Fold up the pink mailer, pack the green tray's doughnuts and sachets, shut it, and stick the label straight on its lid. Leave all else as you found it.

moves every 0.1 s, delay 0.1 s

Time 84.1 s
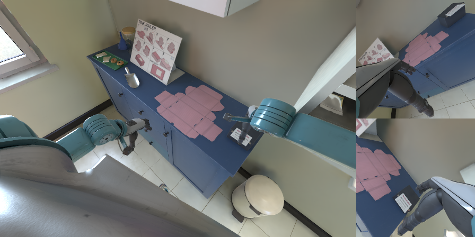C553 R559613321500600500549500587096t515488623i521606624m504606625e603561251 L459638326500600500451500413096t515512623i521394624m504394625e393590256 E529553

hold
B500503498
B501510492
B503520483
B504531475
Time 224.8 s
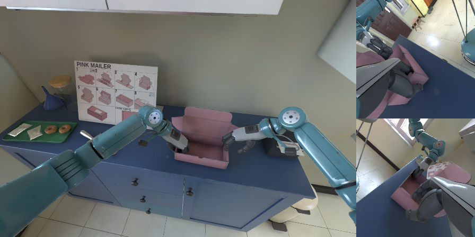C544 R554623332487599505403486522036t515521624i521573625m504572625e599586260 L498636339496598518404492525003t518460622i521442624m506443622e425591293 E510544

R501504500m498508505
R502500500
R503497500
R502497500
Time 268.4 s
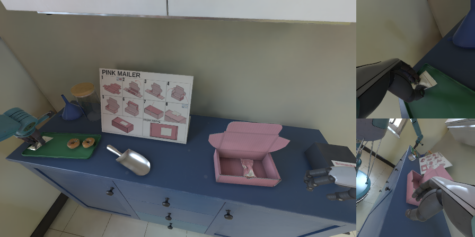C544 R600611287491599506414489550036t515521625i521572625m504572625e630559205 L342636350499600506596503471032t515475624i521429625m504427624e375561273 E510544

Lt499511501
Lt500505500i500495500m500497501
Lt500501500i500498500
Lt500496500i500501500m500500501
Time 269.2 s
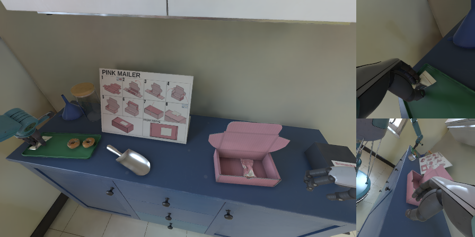C544 R600611287491599506414489550036t515521625i521572625m504572625e630559205 L342636350499600506596503471022t515472625i521435625m504435625e375561273 E510544

Lt500495499m500502500
Lt500491498i500504499m500504499
hold
Li500504499
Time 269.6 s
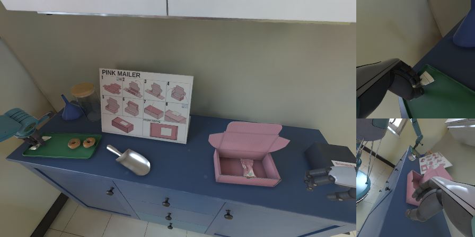C544 R600611287491599506414489550036t515521625i521572625m504572625e630559205 L342636350499600506596503471017t515468624i521437625m504435625e375561273 E510544

Li500504499m500504499
Lm500504499
Lt500495499
Lm500504499
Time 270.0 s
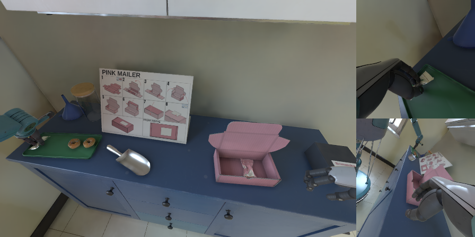C544 R600611287491599506414489550036t515521625i521572625m504572625e630559205 L342636350499600506596503471014t515466624i521438625m504436625e375561273 E510544

hold
Li500503499m500504499
hold
hold
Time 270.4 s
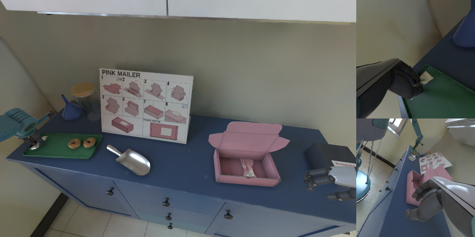C544 R600611287491599506414489550036t515521625i521572625m504572625e630559205 L342636350499600506596503471012t516465624i521439624m504437625e375561273 E510544

hold
hold
L501500500
L501498500
L501494500t500496499
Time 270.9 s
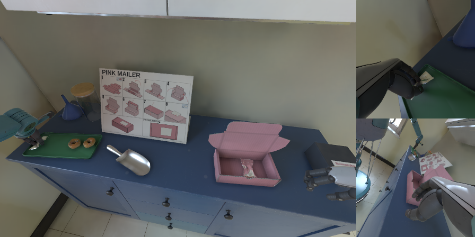C544 R600611287491599506414489550036t515521625i521572625m504572625e630559205 L342635350499600506596503471012t516465624i521439624m504437625e375560273 E510544

L500490500i500502500
L499485499m500504499
L500482498i500503500
L500479497t500496498
